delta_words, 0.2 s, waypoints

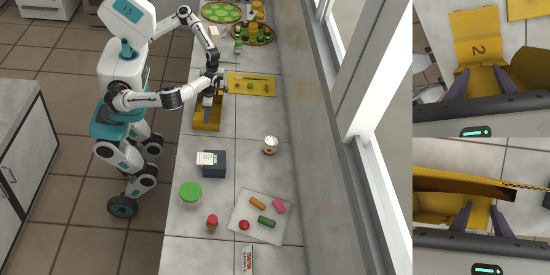R 70 1348 1412, 0 100 0, -10 0 -99, 49. L 92 1355 1623, 1 100 0, 99 -1 -10, 62. Base. Camera 1434, 4 73 68, 100 -5 0

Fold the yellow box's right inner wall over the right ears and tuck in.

R down 15 away 1 tipaway 0 open 1 L down 8 away 1 tipleft 1 open 1 B500500500
